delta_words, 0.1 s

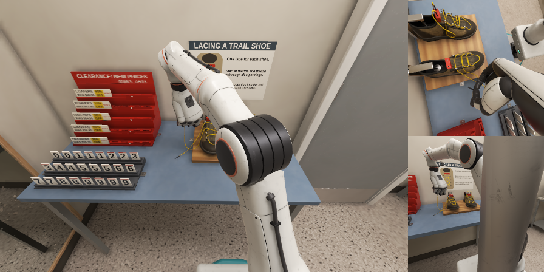R -84 421 643, -32 80 51, 59 59 -55, 0, tips 24 58 154, 26 75 156, 9 64 89, -14 60 80, -31 59 73. Base. Camera 587, 0 63 78, 100 0 0

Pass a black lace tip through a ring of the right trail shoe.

R right 13 up 1 away 25 tipnear 1 cw 16 tipleft 12t503519489i503483489m500500500r500500499l501500500 B500500500
